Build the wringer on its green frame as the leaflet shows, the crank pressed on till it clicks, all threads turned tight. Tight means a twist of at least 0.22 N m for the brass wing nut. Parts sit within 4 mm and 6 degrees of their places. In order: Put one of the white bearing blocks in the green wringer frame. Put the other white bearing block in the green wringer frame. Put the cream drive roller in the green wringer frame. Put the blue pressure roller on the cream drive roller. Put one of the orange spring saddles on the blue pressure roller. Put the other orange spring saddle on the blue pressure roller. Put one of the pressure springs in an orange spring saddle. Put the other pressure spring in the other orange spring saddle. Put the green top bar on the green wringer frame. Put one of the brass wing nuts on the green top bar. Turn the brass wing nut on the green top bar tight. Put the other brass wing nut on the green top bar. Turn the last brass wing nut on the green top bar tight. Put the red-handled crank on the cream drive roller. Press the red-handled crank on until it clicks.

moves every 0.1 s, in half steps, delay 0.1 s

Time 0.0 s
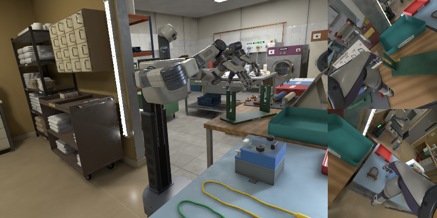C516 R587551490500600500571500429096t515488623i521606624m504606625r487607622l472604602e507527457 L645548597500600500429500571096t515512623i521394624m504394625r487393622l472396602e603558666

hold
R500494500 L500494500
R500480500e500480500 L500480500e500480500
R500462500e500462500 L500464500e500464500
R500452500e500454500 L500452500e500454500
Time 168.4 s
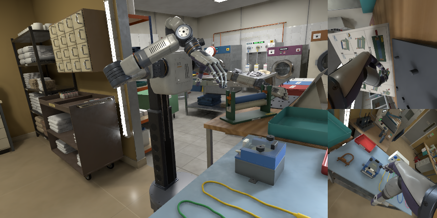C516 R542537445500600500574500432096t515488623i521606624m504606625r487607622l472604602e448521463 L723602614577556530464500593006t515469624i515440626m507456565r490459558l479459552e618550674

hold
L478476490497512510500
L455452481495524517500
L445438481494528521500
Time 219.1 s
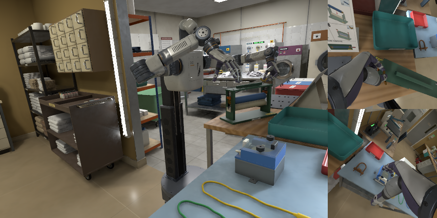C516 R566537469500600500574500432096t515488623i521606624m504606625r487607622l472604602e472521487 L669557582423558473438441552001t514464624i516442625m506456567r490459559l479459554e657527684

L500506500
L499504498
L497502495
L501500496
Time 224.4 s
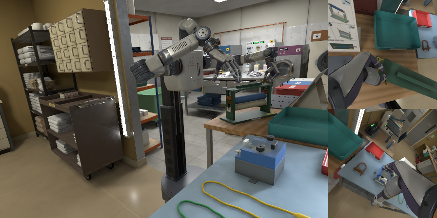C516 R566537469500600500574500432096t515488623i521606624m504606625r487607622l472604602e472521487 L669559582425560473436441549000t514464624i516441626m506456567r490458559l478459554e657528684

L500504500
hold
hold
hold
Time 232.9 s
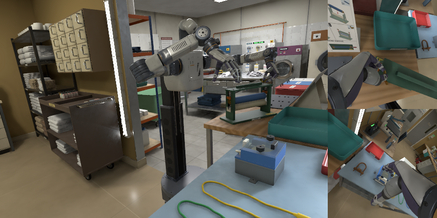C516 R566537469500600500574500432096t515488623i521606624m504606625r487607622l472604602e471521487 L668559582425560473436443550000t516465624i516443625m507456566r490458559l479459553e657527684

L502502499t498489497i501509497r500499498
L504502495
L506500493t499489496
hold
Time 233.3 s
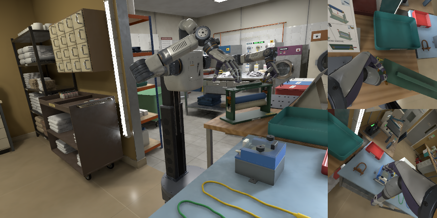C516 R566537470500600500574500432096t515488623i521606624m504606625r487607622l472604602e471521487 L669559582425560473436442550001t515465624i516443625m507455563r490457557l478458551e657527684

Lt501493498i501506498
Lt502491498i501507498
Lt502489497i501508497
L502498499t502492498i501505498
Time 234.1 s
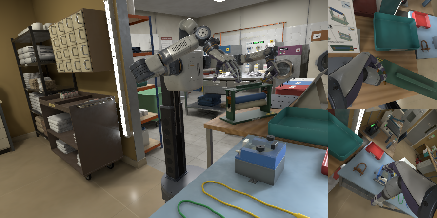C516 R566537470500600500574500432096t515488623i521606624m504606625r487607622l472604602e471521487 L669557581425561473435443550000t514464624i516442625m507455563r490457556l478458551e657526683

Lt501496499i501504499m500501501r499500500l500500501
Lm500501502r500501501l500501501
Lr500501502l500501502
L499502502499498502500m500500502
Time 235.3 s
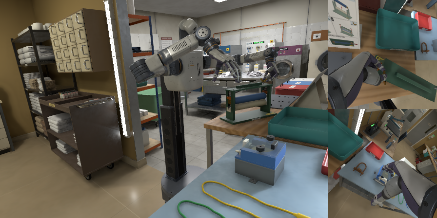C516 R566537469500600500574500432096t515488623i521606624m504606625r487607622l472604602e471521487 L669558583423555469437437545000t514464624i516442626m507455566r490458559l478459553e656527685

L494502498
L495500496t502496499m500500501r500500501l501500501
L502500494
L507500496
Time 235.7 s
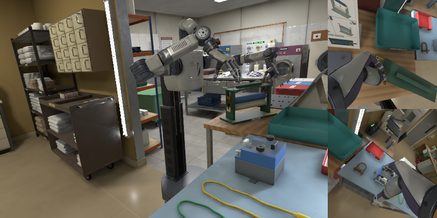C516 R566537470500600500574500432096t515488623i521606624m504606625r487607622l472604602e471521487 L668558582423555469437437545000t514464624i516442626m507456566r490458559l478459553e656527685

L510500503
L506500508
L499500512
L494500507
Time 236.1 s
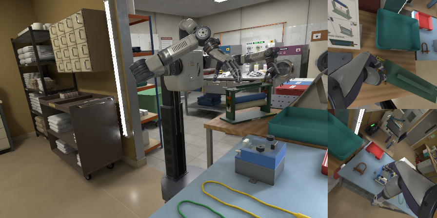C516 R566537469500600500574500432096t515488623i521606624m504606625r487607622l472604602e471521487 L670559583423555469437437545000t514464624i516442626m507456567r490458560l479459554e656527684

L492500500
L495502495
L502504494
L503504497
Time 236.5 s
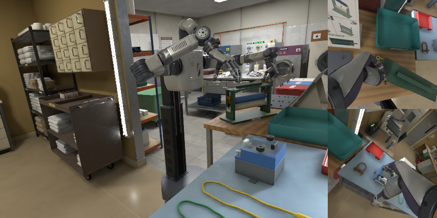C516 R566537469500600500574500432096t515488623i521606624m504606625r487607622l472604602e471521487 L669559583423555469437437545000t514464624i516442626m507456567r490458560l479459554e656527685

L502506501
hold
L500502500
hold
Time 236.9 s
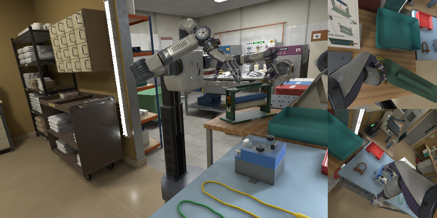C516 R566537469500600500574500432096t515488623i521606624m504606625r487607622l472604602e471521487 L669560583423555469437437545000t515464624i516442626m507456567r490458560l479459554e656528685

hold
hold
L505498497
L508496494
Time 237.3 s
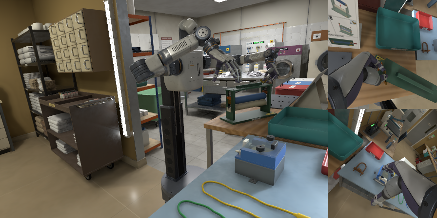C516 R566537469500600500574500432096t515488623i521606624m504606625r487607622l472604602e471521487 L669560583423555469437437545000t515464624i516442626m507456567r490458560l479459554e656528685

hold
Lt502493498i500504498
Lt501494499i500503499m500500499r500500499l500500499
hold
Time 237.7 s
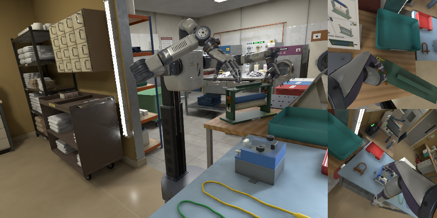C516 R566537469500600500574500432096t515488623i521606624m504606625r487607622l472604602e471521487 L670559582423555469437437545001t515465624i516443625m507455567r490458560l479459554e657528684

Lt500495499
L500494500i501505498m500501500
L500480500
L500476500
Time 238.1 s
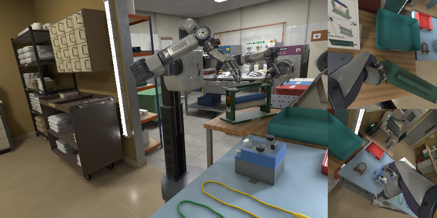C516 R566537470500600500574500432096t515488623i521606624m504606625r487607622l472604602e471521487 L670559582423555469437437545000t515464624i516442625m507456566r490458559l478459553e657528684

hold
hold
L500500500
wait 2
L498502499500504500500
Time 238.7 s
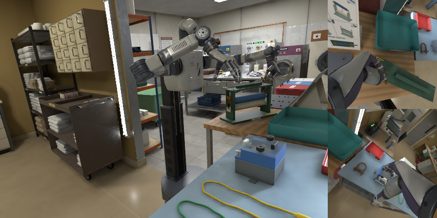C516 R566537469500600500574500432096t515488623i521606624m504606625r487607622l472604602e471521487 L670556582423555469437437545000t515464624i516442625m507456566r490458559l478459553e657527683

L496506501498506501500
L496510501498508501500
L496510501499508502500
L498508499
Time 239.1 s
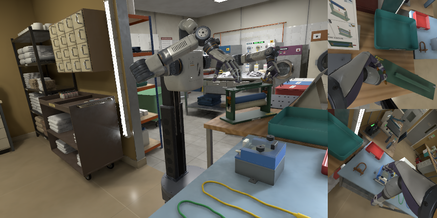C516 R566537469500600500574500432096t515488623i521606624m504606625r487607622l472604602e471521487 L669557582422555471439438548000t515464624i516442625m507456566r490458559l478459553e657527683

L498508499
L500506500
L498506499
L496504499
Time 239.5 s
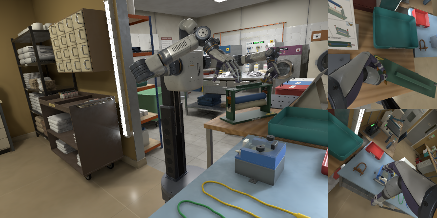C516 R566537469500600500574500432096t515488623i521606624m504606625r487607622l472604602e471521487 L669558582421554473440437549000t515464624i516442625m507456566r490458559l478459553e657528683

L495502496
L499500496
L505500495
L510500501
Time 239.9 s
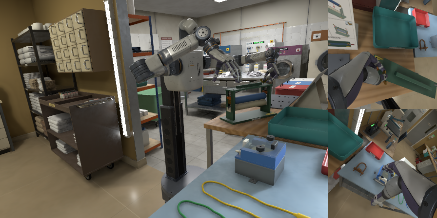C516 R566537470500600500574500432096t515488623i521606624m504606625r487607622l472604602e471521487 L668559582421554473440437549000t515464624i516442625m507456566r490458559l478459553e657528682

L509500507
L502500509
L495500509
L491500502
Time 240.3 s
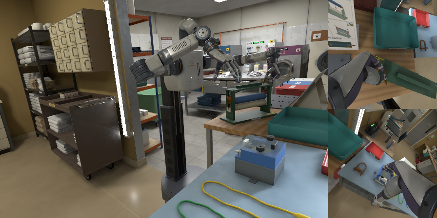C516 R566537469500600500574500432096t515488623i521606624m504606625r487607622l472604602e471521487 L670559582421554473440437549000t515464624i516442625m507456566r490458559l478459553e657528683

L493500496
L499502496
L503504497
L502506499
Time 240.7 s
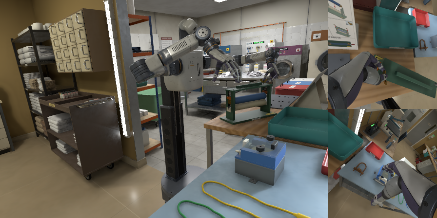C516 R566537469500600500574500432096t515488623i521606624m504606625r487607622l472604602e471521487 L669559582421554473440437549000t515464624i516442625m507456566r490458559l478459553e657528683

L500506500
L500504500
Lt500494498i500503500r500500501l500500501
hold
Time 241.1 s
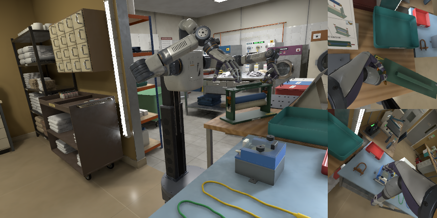C516 R566537470500600500574500432096t515488623i521606624m504606625r487607622l472604602e471521487 L669560582421554473440437549000t514464625i516443625m507456566r490458559l478459553e657528683

hold
Lt501493498i501504499
L503500497t501491497i501505498m500499499r500500498l501500499
L506498493t501490496i501507497m500499498l500499498
L506498493t502488496i501507497r500499497
L505498495t503486496m500500498l500499498
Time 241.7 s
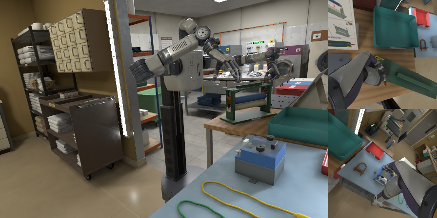C516 R566536470500600500574500432096t515488623i521606624m504606625r487607622l472604602e471521487 L669560582421554473440437549001t513465624i516444625m507455565r490458558l478459553e657529682

Lt503487496m500500498r499499498
hold
Lt504487496
Lt503490497i501505498
Lt501497499i500502499
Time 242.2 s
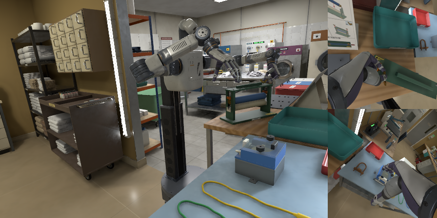C516 R566536470500600500574500432096t515488623i521606624m504606625r487607622l472604602e471521487 L669560582420554473440437549001t513465624i516444625m507455563r490457556l478458551e657529682

Lt500501500i500499500
Lt500503500i500497500
Lt500504500i499494500
Lt502504500i499493501m500501505r500502504l501502504
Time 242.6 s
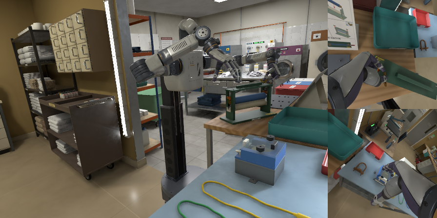C516 R566537469500600500574500432096t515488623i521606624m504606625r487607622l472604602e471521487 L670560581421554473440437549006t512469625i516442624m507455563r490457556l478458551e658529682

Lt503504500m500501504r500501504l500501503
Lt503501500i500497501m499501508r500502507l501502506
L502498501t501500500i499497501
L510492503t500499500i499496501m500499504r500501505l501501504
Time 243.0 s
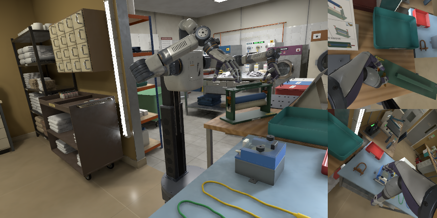C516 R566537470500600500574500432096t515488623i521606624m504606625r487607622l472604602e471521487 L670559581421554473440437549011t515473625i516437625m506457569r490459562l478460556e658529682

L519482507i499496500m500500502r500500502
L528470512499502498500i500499500m500500502r500500502l500500502
L529462514500502494500m500500502
L519468514500502485500i500501500m500500502
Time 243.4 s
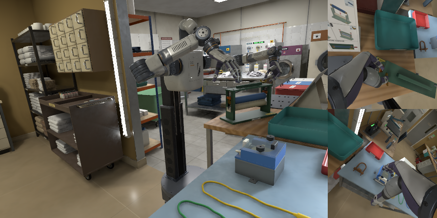C516 R566537469500600500574500432096t515488623i521606624m504606625r487607622l472604602e471521487 L674555583421555473440438550012t515472625i515434626m506457573r490460565l479461559e658528681

L503480511502504478500
L489490509504504472500
L483494508505504468500
L481496507505504466500
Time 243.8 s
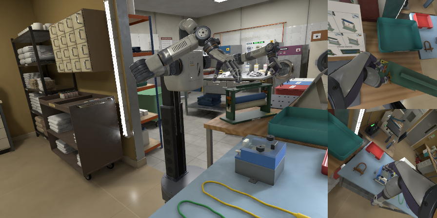C516 R566537469500600500574500432096t515488623i521606624m504606625r487607622l472604602e471521487 L674552585430568476432447550012t515472625i515434626m506457574r490460566l478461560e657526683

L479498507507504467500
L479500507508502465500e495484517
L479500507508500465500
L479498507510500465500
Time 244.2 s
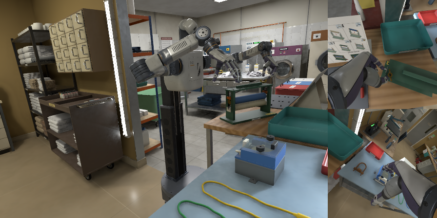C516 R566537469500600500574500432096t515488623i521606624m504606625r487607622l472604602e471521487 L671552587449584481421463549012t515472625i515434626m506457574r490460566l478461560e656523687

L478500506511498468500
L478500506511498466500
L478502506513496466500
L478500506513494466500
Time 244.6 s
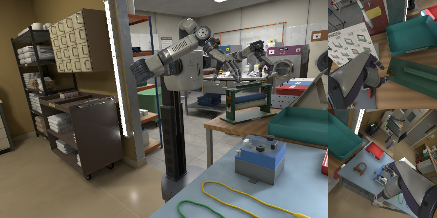C516 R566537469500600500574500432096t515488623i521606624m504606625r487607622l472604602e471521487 L668552589471595487414480546012t515472625i515434626m506457574r490460566l478461560e655522688

L478500504515494467500
L478502504515494467500
L480502505515492469500
L487500503510494480500
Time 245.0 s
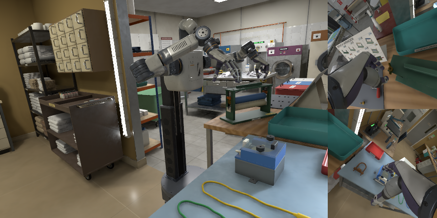C516 R566537469500600500574500432096t515488623i521606624m504606625r487607622l472604602e471521487 L664553590494600497409496541012t515472625i515434626m506457574r490460566l478461560e657521684

hold
hold
hold
hold
